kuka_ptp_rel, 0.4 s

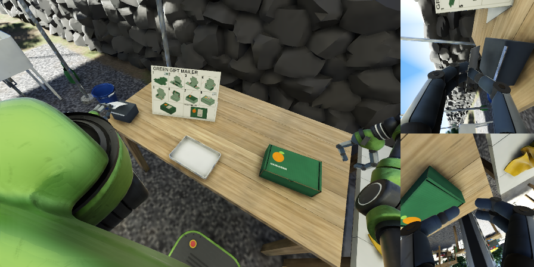R joints 11 60 40 31 -109 121, 687 -307 990, -44 -7 -90, -40 -88 26, 25, tips 0 -21 129, 12 21 131, -12 21 131. L joints 78 33 64 38 -78 -65, 409 841 951, 96 24 -14, -14 -4 -99, 0, tips 0 8 144, 12 -5 146, -12 -4 146. Torso joints 600. Base. Head 32 52. Camera 98 42 1598, 52 33 -79, 53 -85 0

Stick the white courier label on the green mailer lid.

R: PTP_REL {A1 0.00, A2 0.03, A3 -0.07, A4 -0.01, A5 0.03, A6 -0.02}
R: GRIP(25.0)
L: PTP_REL {A1 -0.05, A2 0.03, A3 -0.01, A4 -0.02, A5 0.02, A6 0.05}
